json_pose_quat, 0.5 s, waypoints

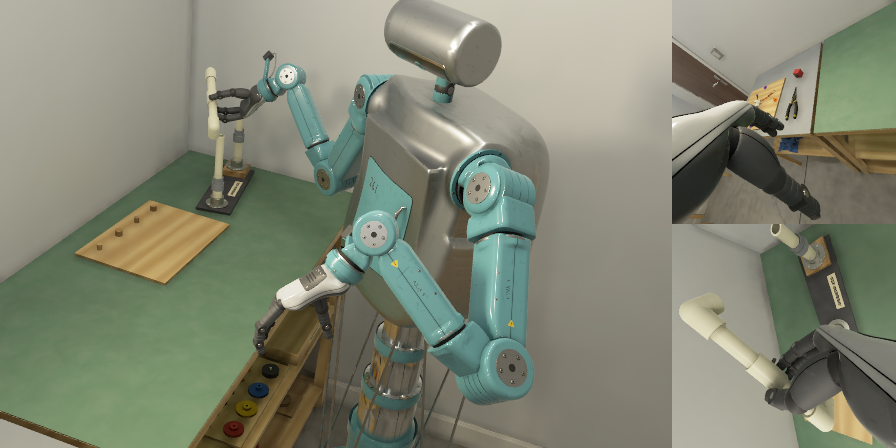R 301 -654 306, 98 -19 -6, -12 -32 -94, 22, tips 15 27 124, 21 65 126, 4 62 125. L 394 276 265, 0 0 -100, -100 0 0, 96, tips 15 12 123, 21 -106 124, 4 -106 125. Base. Camera 771 1123 988, -39 -79 -48, -92 37 13
{"right": {"position": [0.301, -0.654, 0.306], "rotation": [0.338, -0.552, 0.473, -0.598], "gripper": 0.022, "thumb": [0.015, 0.027, 0.124], "index": [0.021, 0.065, 0.126], "middle": [0.004, 0.062, 0.125]}, "left": {"position": [0.394, 0.276, 0.265], "rotation": [0.000, 0.707, -0.707, 0.000], "gripper": 0.096, "thumb": [0.015, 0.012, 0.123], "index": [0.021, -0.106, 0.124], "middle": [0.004, -0.106, 0.125]}, "base": [0.000, 0.000, 0.000]}

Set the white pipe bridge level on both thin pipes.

{"right": {"position": [0.250, -0.699, 0.289], "rotation": [0.354, -0.348, 0.600, -0.628], "gripper": 0.007, "thumb": [0.016, 0.038, 0.121], "index": [0.021, 0.057, 0.123], "middle": [0.004, 0.059, 0.123]}, "left": {"position": [0.394, 0.277, 0.265]}}
